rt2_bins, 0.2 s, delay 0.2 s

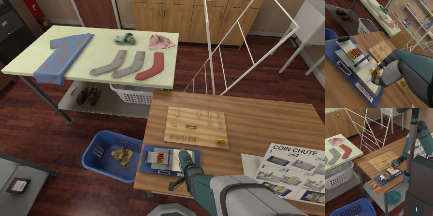R 54 408 112, -1 0 -100, 3 100 0, 12, tips 15 27 124, 15 63 125, 7 45 63. Base. Head 85 55. Camera -54 245 826, 5 57 -82, 100 -9 0

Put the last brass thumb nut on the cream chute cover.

0 128 128 120 128 128 128 255 128 128 128 128 128 128 128 128 128 128 128 128 128 128
